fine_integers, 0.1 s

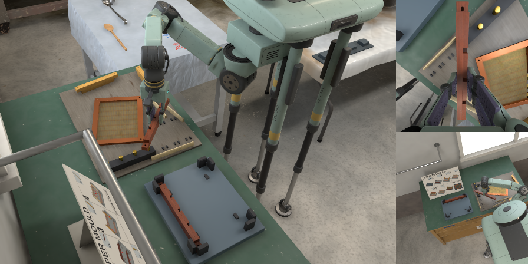R 581 24 123, 0 0 -100, 73 -68 0, 19. Base. Camera 963 899 990, -38 -60 -70, -86 50 4
58101,2388,12327,28762,12538,-42,1930,0,0,0

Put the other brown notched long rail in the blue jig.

56592,8747,12327,27752,14634,-38,45,-10,20,0
